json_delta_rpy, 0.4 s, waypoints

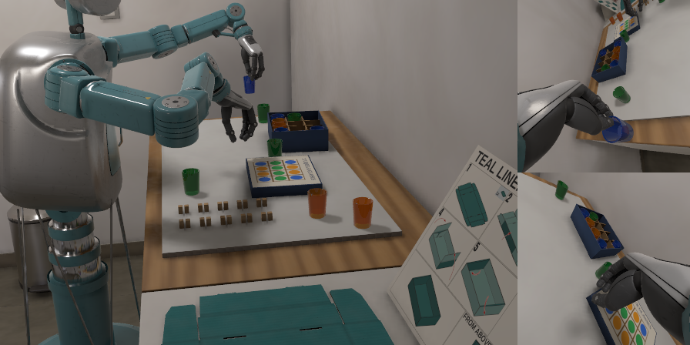R 479 -99 101, 0 0 -100, 91 42 0, 14, tips 15 32 124, 21 62 125, 4 61 125. L 592 440 146, -1 0 -100, -52 85 0, 0, tips 16 -40 124, 22 -51 125, 4 -52 125. Base. Camera 308 -1781 613, 12 93 -34, 99 -14 -3

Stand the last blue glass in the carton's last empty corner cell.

{"right": {"grip": 0.14, "thumb": {"thumb_x": -0.7, "thumb_y": 0.6, "thumb_z": 0.0}, "index": {"index_x": 0.0, "index_y": 0.3, "index_z": -0.1}, "middle": {"middle_x": 0.0, "middle_y": -0.6, "middle_z": 0.0}}, "left": {"position": {"x": 0.2, "y": -0.2, "z": 0.7}, "rotation": {"roll": 0.0, "pitch": 0.0, "yaw": 0.1}, "thumb": {"thumb_x": 1.7, "thumb_y": -12.0, "thumb_z": -4.5}, "index": {"index_x": -1.6, "index_y": 7.5, "index_z": -2.7}, "middle": {"middle_x": 0.6, "middle_y": 3.2, "middle_z": -2.0}}, "base": {"forward": -2.1, "left": 10.0, "turn_left": -4.3}}
